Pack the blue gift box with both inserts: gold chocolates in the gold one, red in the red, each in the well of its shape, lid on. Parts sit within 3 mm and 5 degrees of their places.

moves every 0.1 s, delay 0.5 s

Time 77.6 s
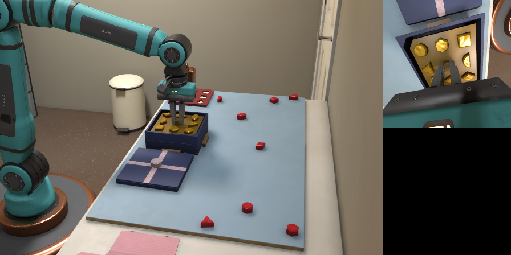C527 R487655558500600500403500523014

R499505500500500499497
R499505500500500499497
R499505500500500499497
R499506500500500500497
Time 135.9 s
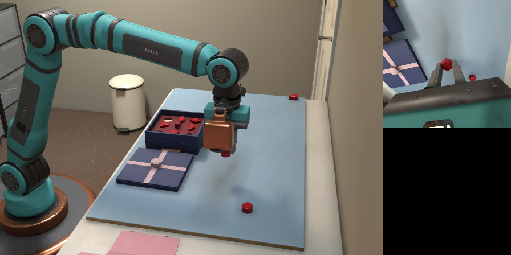C527 R515649512500600499597499474025

R473500543
R482499528
R491499513
hold
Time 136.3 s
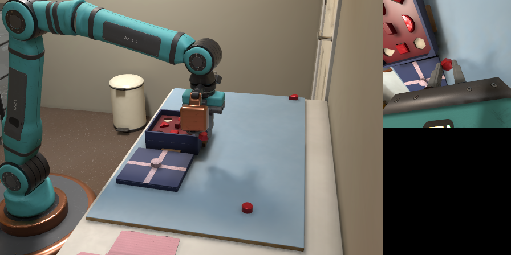C527 R501649535500600500597500476025

hold
hold
hold
hold
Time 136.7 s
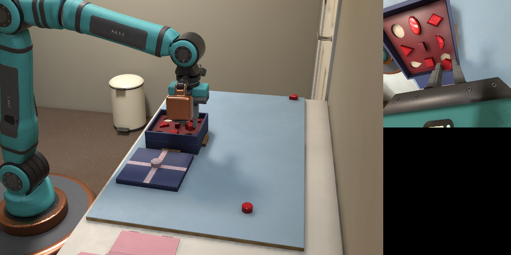C527 R496649544501600499597499477025

hold
R499499499
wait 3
R499508501
R499517501
R499521501
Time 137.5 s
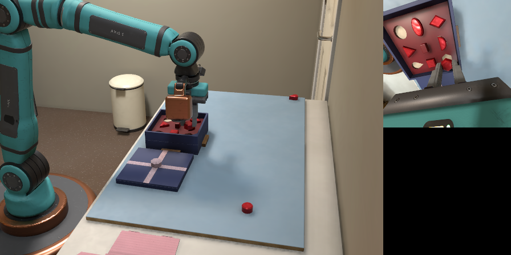C527 R496650544500600500597500477025

R499517500
R499511500
R499506500
R499503500
R499501500500500500506
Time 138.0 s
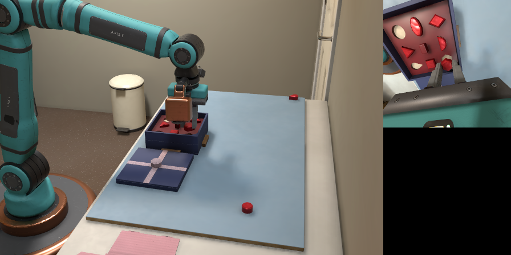C527 R495653544500600500597500477025

hold
hold
hold
R499497500
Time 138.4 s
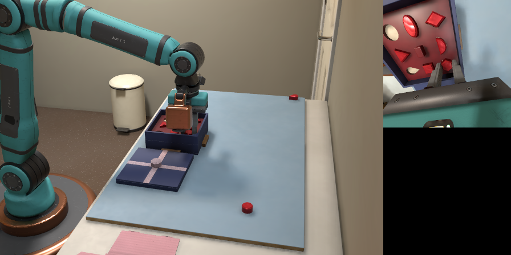C527 R495657544500600500597500477025

R499492500
R499485500
R499481500
R501480498500500500505
R505486489500502500500
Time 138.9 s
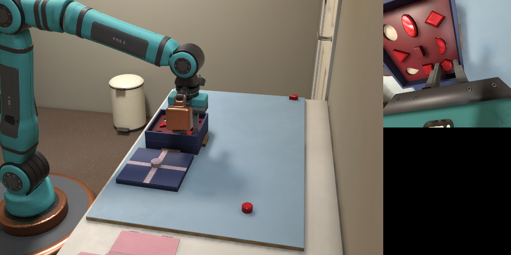C527 R495658544500600500597500477031

R510492477500505500500
R518497460500510500500
R525498445500514500500
R529499435500517500500
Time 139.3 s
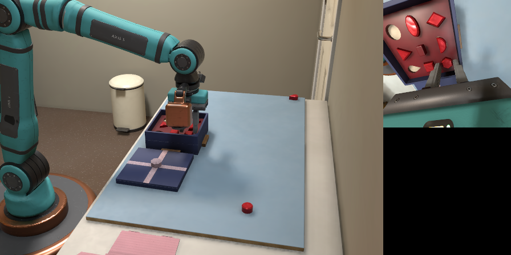C527 R495653544500600500597500477031

R532499429500517500500
R532499427500518500500
R533499426500518500500
R533499427499518500500
